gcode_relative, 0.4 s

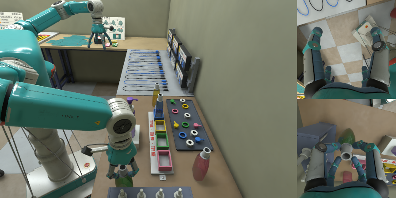R 245 -626 143, 0 0 -100, 91 41 0, 41, tips 0 -27 123, 27 0 123, 0 27 123, -27 0 123. L 463 139 293, 0 0 -100, 0 -100 0, 126, tips 0 73 123, 73 0 123, 0 -73 123, -73 0 123. Base. Camera 141 -891 602, 47 67 -57, 83 -55 5

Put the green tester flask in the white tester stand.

T1 G91 G1 X-0.2 Y-0.4 Z-0.5 A0.0 B0.0 C0.0 S32.6
T1 M100 (thumb) 0.0 4.0 0.0
T1 M100 (index) -5.0 0.0 0.0
T1 M100 (middle) 0.0 -4.1 0.1
T1 M100 (ring) 4.7 0.0 0.1
